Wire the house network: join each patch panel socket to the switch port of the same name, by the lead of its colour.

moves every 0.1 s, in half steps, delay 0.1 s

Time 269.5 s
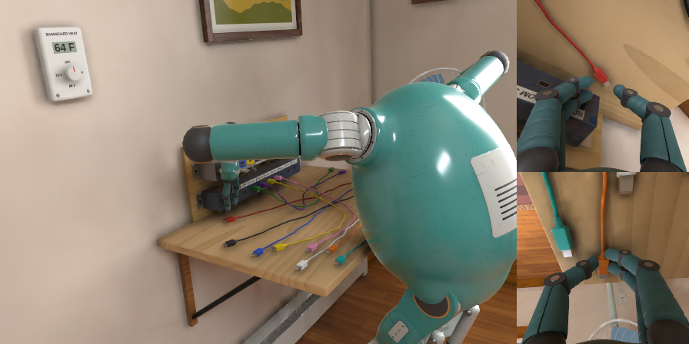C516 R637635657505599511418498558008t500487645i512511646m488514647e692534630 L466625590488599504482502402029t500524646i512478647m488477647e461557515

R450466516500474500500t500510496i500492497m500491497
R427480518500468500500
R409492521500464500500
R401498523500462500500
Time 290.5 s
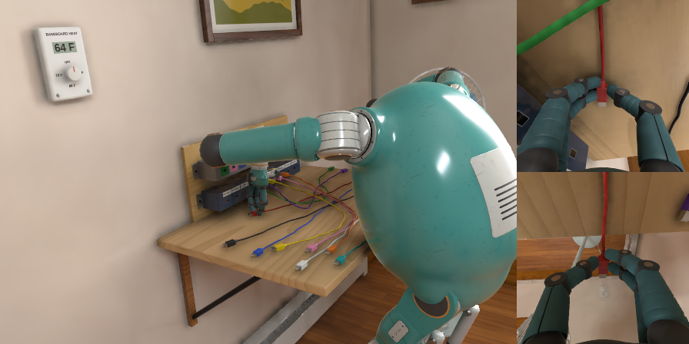C516 R612631703505599511416498554008t500487646i512511646m488513647e665547652 L488637602488599496545502410008t500513645i512489646m488486647e468566536

R470498497500462500500
R468498495500460500500e486494504
R470498495500460500500e486494504
R470498497500462500500
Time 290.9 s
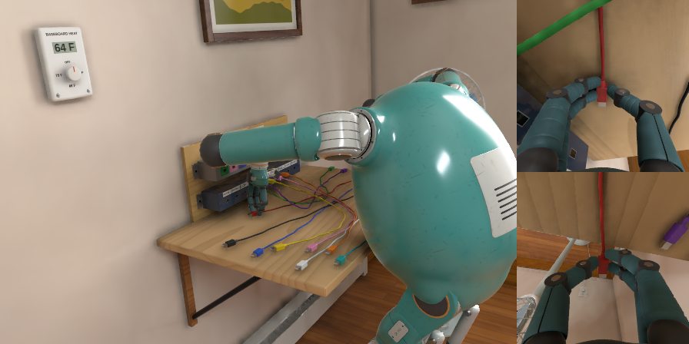C516 R606631702502599512404498528008t500487646i512511646m488513647e662547653 L488637602488599496545502410008t500513645i512489646m488486647e468567536

R470498495500462500500
R468498491500460500500
R463500483500460500500
R459500475500462500500
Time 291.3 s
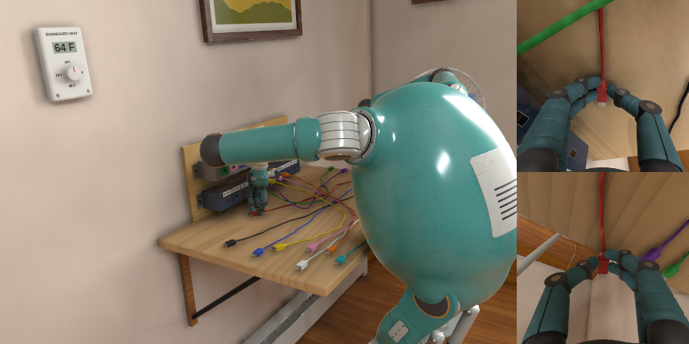C516 R599630700498599512400498498008t500487646i512511646m488513647e659548654 L488637602488599496545502410008t500513645i512489646m488486647e468567536

R453500468500462500500
R447500462500462500500
R444502456500462500500
R444502454500460500500
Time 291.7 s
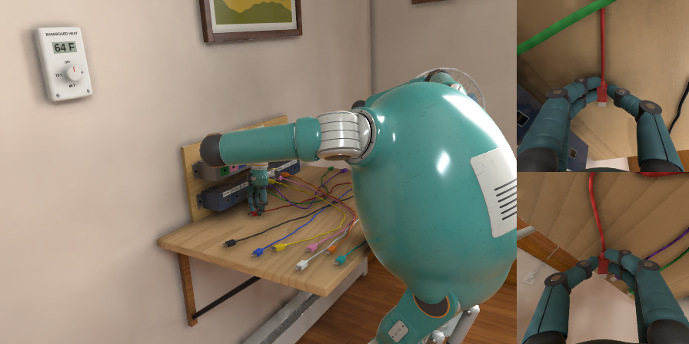C516 R588630693495599511405498470008t500487646i512511646m488513647e655549656 L488637602488599496545502410008t500513645i512489646m488486647e468566536

R446502456500460500500e472500507
R444502454500462500500e468498507
R444500454500462500500
R442500454500462500500
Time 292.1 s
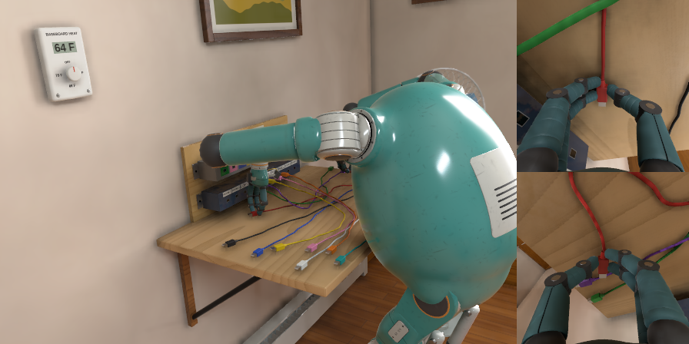C516 R576631682492599509418498443008t500487646i512511646m488513647e649549657 L488637602488599496545502410008t500513645i512489646m488486647e468567536

R432498450500462500500
R420496447500466500500
R410488449498474500500
R404482453498482502500e418500501
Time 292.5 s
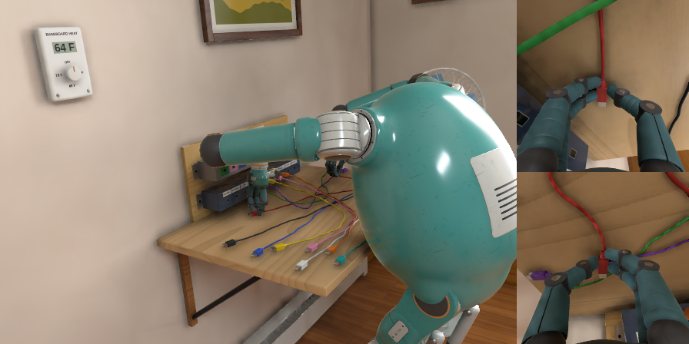C516 R560630671490599507436498423008t500487646i512511646m488513647e636552658 L488637602488599496545502410008t500513645i512489646m488486647e468567536

R405476463496488504500
R407472475492488508500
R416476495488488510500
R426480510488490510500
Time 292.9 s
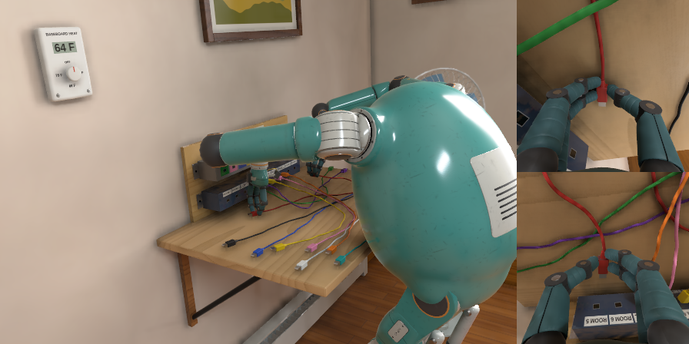C516 R540625664485599501445492417008t500487646i512511646m488513647e621552657 L488637602488599496545502410008t500513645i512489646m488486647e468566536

R445492520494494506500
R461500523
R480502515
R492500506
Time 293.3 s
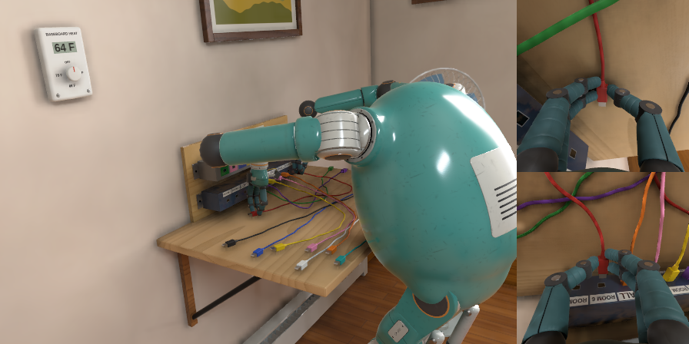C516 R529623668482598496448487415008t500487646i512511646m488513647e612555655 L488637602488599496545502410008t500513645i512490646m488486647e468566536

R500500502
hold
hold
hold
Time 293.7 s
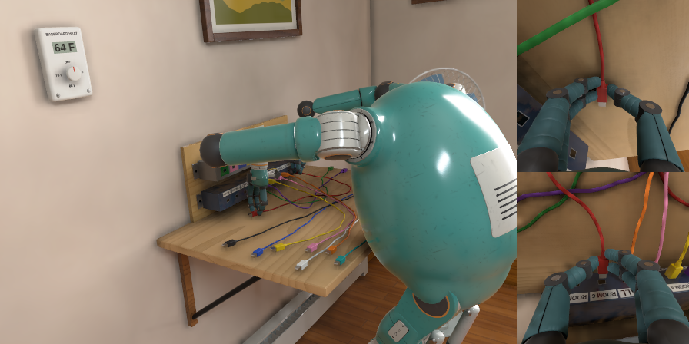C516 R529623668482598496448487415008t500487646i512511646m488513647e612555655 L488637602488599496545502410008t500513645i512490646m488486647e468566536

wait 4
R498500502500500498500
R496500504502500496500
R492500504504498494500
R492500502504498494500
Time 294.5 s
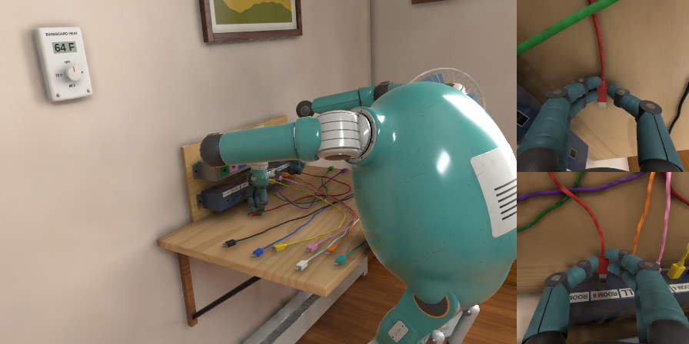C516 R528623669484599498448490415008t500487646i512511646m488513647e610555655 L488637602488599496545502410008t500513645i512490646m488486647e468566536

R492500504504500494500
R492500504504500496500
R490500506504500498500
R490500508502500498500
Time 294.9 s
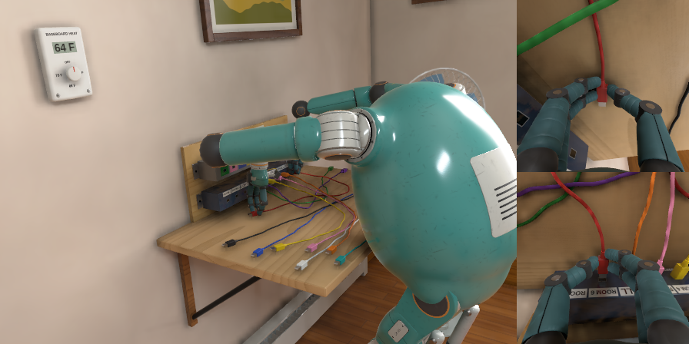C516 R526623670488599500448494415008t500487646i512511646m488513647e606554653 L488637602488599496545502410008t500513645i512490646m488486647e468566536

R488500508
R488500508
R490500506
hold
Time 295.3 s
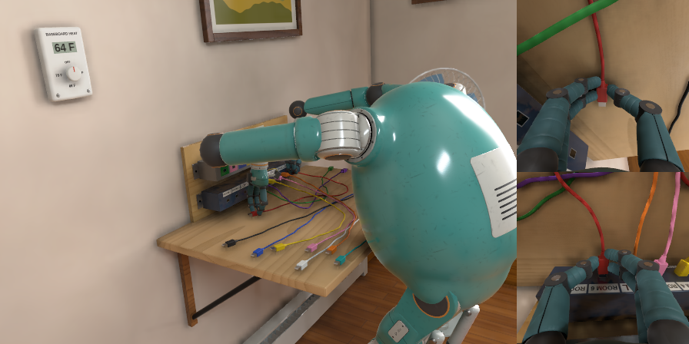C516 R525623671489599500448494415008t500487646i512510646m488513647e603555652 L488637602488599496545502410008t500513645i512490646m488486647e468566536

hold
hold
R490500508
R484500513
R480500515
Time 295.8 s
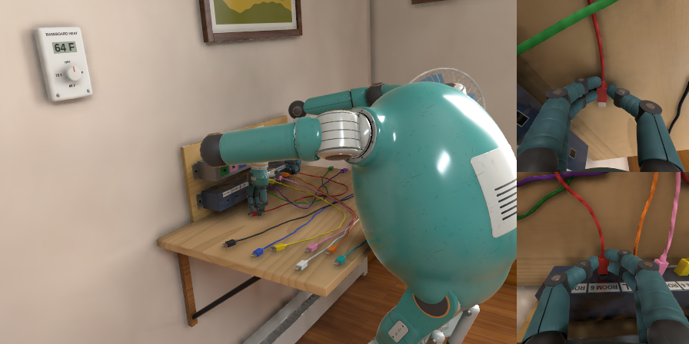C516 R524623671489599500448494415008t500487646i512510646m488513647e602555652 L488637602488599496545502410008t500513645i512490646m488486647e468566536

R478500515
R482500513
hold
hold
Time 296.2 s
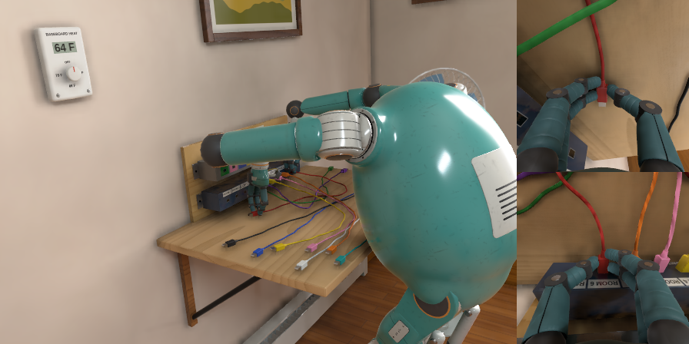C516 R523623672490599499448494415008t500487646i512511646m488513647e600556650 L488637602488599496544502410008t500513645i512490646m488486647e468566536

R490502508
R494502504e506492504
R498502502
R502502498
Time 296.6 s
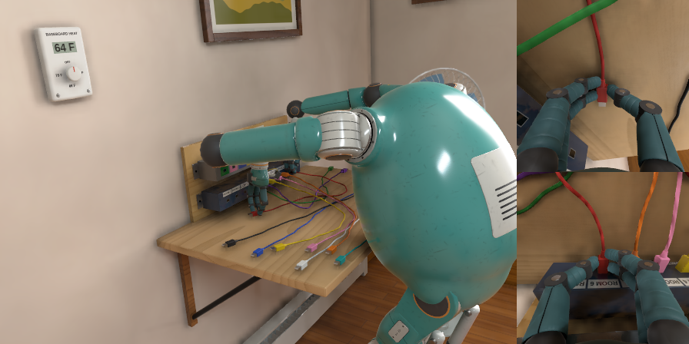C516 R523623672489599500448494415008t500487646i512510646m488513647e601555651 L488637602488599496545502410008t500513645i512490646m488486647e468567536

R502502498
hold
hold
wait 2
Rt500514493i500491496m500487495 L500478500
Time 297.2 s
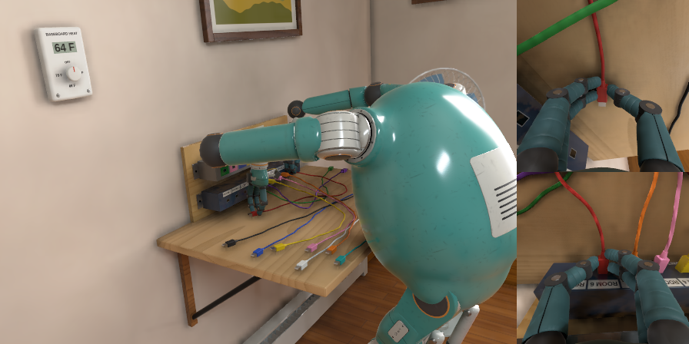C516 R523623672488599501448494415008t500487646i512510646m488513647e602554652 L488637602488599496545502410008t500513645i512490646m488486647e468566536

Rt500505496i500499498m500496497 L500452500500504500500
Rt500494499i500509500m500506499 L500432500502514500500
R502496500t500490500i500512501m500509500 L504426502502526500500
R508476498t500490501i500512501m500509500 L506432502502532502500
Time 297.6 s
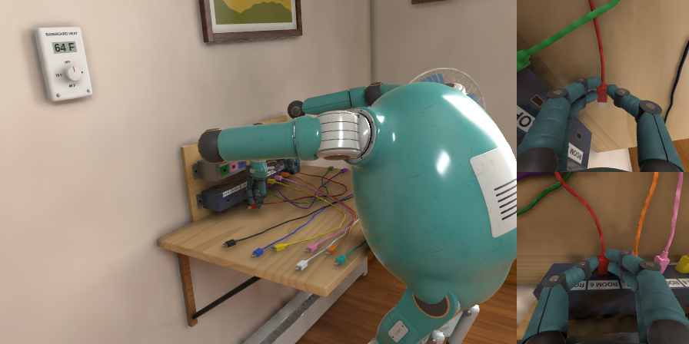C516 R523623672488599500448494415014t500484645i512514646m488516646e602554652 L488626602488599498538502408008t500513645i512490646m488486647e466560535

R518456495500504500500i500506501 L510440506502536500500
R534458491500516500500t500498500m500502500 L518452513502536500500
R548470488500530500500 L529460523502536500500
R554484490500536500500 L535466531502536500500e511480526
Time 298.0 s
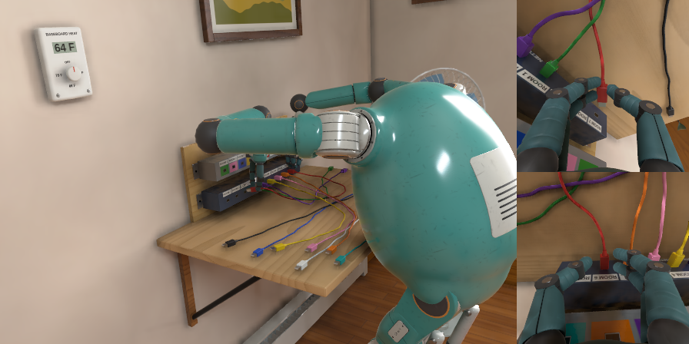C516 R529616670488599502441495419030t500476645i512523647m488523646e611549655 L491614605488599503512504401008t500513645i512490646m488486647e467555536

R554492490500536500500 L535470537502534500500
R552498488500536500500e548480508 L535474539502532498500
R548502486500536498500 L533474539502530498500
R544504485500534498500 L531474539502530498500
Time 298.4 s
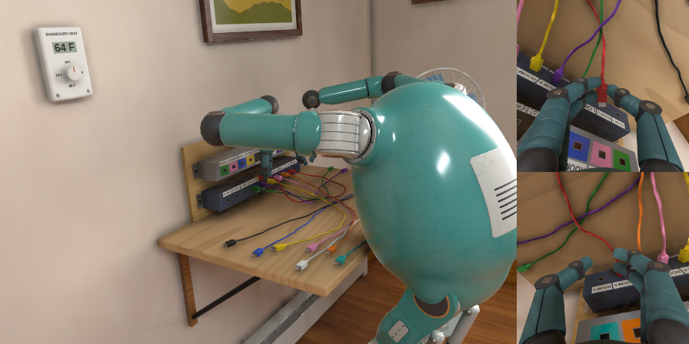C516 R540614668489599506422495438029t500476645i512523647m488523647e622545657 L498607613490599507487506401008t500513645i512490646m488486647e471552544

R544508485500532498500 L531474539502530498500
R544508487500532500500 L533472541504530500500
R544508487498532500500 L533474539504530500500
R544510485498532498500 L531474539502530498500
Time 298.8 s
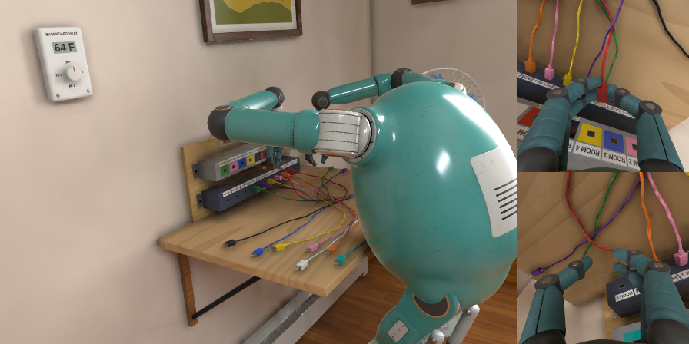C516 R550615665491599508409495459029t500476645i512523647m488523647e630544658 L505602622492599511465507407008t500513645i512490646m488486647e475550551

R542508485500532498500 L531474539502530498500
R542508485500532498500 L531472539504530500500
R542508485500532500500 L527476539504528500500
R542508485500530500500e528488497 L509490542502524500500
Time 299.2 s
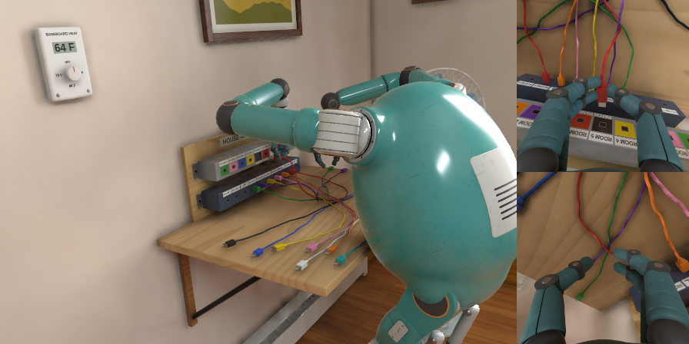C516 R559617662494599510402496482029t500476645i512523647m488523647e637543658 L512596630496599514445509417008t500513645i512490646m488486647e481548558

R542508485500530498500e530488497 L491506542502518500500
R542506487500532498500 L477512537
R542508487500532498500 L473508527
R544508485500532500500 L480504513500500500500
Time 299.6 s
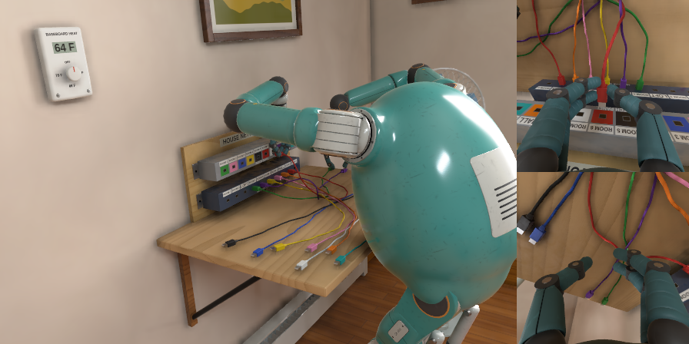C516 R568619659497599511400497506029t500476645i512523647m488523647e644542657 L510597639498599514437510423008t500513645i512490646m488486647e484549562

R544508485500532500500
R542508485500532498500 L500500500
R542508485500530498500
R542508487500530500500
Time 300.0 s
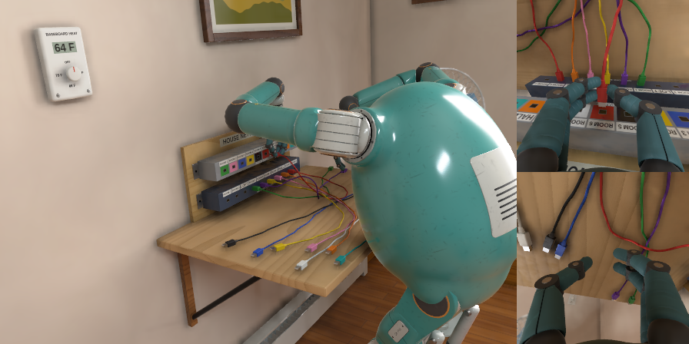C516 R578620655501599512404497529029t500476645i512523647m488523647e650542656 L508597640498599514436510423008t500513645i512490646m488486647e484549562

R542508485500532500500
R542508485498532498500
R542508485498532498500
R542508487500530500500
